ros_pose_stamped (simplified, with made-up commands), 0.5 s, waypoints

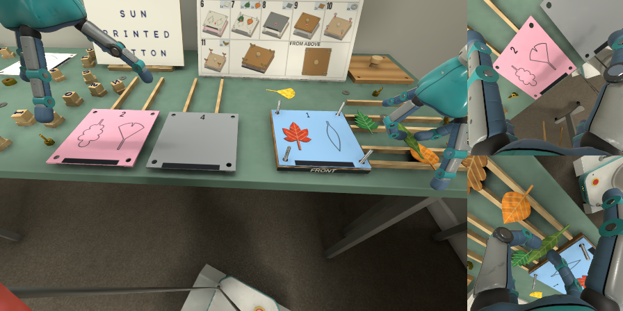R 469 -134 854, 7 1 -100, -34 94 -1, 14, tips 0 -15 111, 88 0 115, 0 12 111, -88 0 116. L 295 343 930, 0 1 -100, 39 -92 0, 126, tips 0 91 111, 91 0 113, 0 -90 114, -91 0 113. Base. Head 25 50. Camera 146 33 1075, 58 27 -77, 42 -91 0
right_pose: {position: {x: 0.4689, y: -0.1342, z: 0.8540}, orientation: {x: -0.174, y: 0.984, z: 0.001, w: 0.035}}
right_gripper: {position: 0.0137}
right_thumb: {thumb_x: 0.0000, thumb_y: -0.0151, thumb_z: 0.1106}
right_index: {index_x: 0.0876, index_y: 0.0000, index_z: 0.1146}
right_middle: {middle_x: 0.0000, middle_y: 0.0119, middle_z: 0.1111}
right_ring: {ring_x: -0.0876, ring_y: 0.0000, ring_z: 0.1156}
left_pose: {position: {x: 0.2949, y: 0.3427, z: 0.9301}, orientation: {x: -0.980, y: -0.197, z: -0.002, w: 0.002}}
left_gripper: {position: 0.1261}
left_thumb: {thumb_x: 0.0000, thumb_y: 0.0908, thumb_z: 0.1107}
left_index: {index_x: 0.0907, index_y: 0.0000, index_z: 0.1133}
left_middle: {middle_x: 0.0000, middle_y: -0.0901, middle_z: 0.1138}
left_ring: {ring_x: -0.0906, ring_y: 0.0000, ring_z: 0.1133}
base: {forward: 0.0000, left: 0.0000, turn_left: 0.000}
head: {pan: 0.438, tilt: 0.873}

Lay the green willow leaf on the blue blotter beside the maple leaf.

right_pose: {position: {x: 0.4696, y: -0.1088, z: 0.8903}, orientation: {x: -0.563, y: 0.826, z: 0.013, w: 0.022}}
right_gripper: {position: 0.0103}
right_thumb: {thumb_x: 0.0000, thumb_y: -0.0140, thumb_z: 0.1101}
right_index: {index_x: 0.0877, index_y: 0.0000, index_z: 0.1146}
right_middle: {middle_x: 0.0000, middle_y: 0.0101, middle_z: 0.1099}
right_ring: {ring_x: -0.0912, ring_y: 0.0000, ring_z: 0.1121}
left_thumb: {thumb_x: 0.0000, thumb_y: 0.0852, thumb_z: 0.1150}
left_index: {index_x: 0.0986, index_y: 0.0000, index_z: 0.1063}
left_middle: {middle_x: 0.0000, middle_y: -0.0990, middle_z: 0.1059}
left_ring: {ring_x: -0.0984, ring_y: 0.0000, ring_z: 0.1064}
head: {pan: 0.435, tilt: 0.873}
